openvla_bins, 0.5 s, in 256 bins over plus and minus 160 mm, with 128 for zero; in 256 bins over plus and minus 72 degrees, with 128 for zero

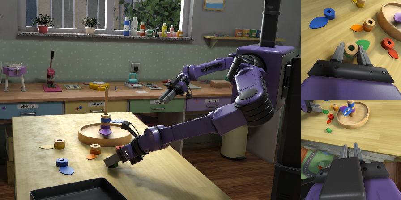R 63 0 1770, -65 65 -40, -65 -21 73, 20. L -136 214 1332, -75 42 51, 49 -17 86, 41. Camera 543, 6 -97 -23

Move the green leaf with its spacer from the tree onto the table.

128 128 128 128 128 128 54 128 128 128 128 128 128 161
